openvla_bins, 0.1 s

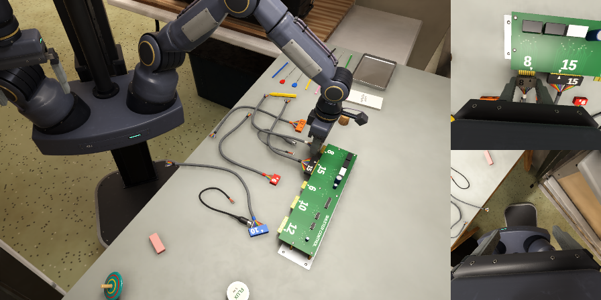R -391 -118 637, 0 65 76, -95 24 -21, 110. L 275 -16 935, 0 65 76, -52 65 -56, 39. Camera 739, 0 -65 -76

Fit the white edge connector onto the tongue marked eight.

128 128 128 128 128 128 255 129 128 128 128 128 128 68
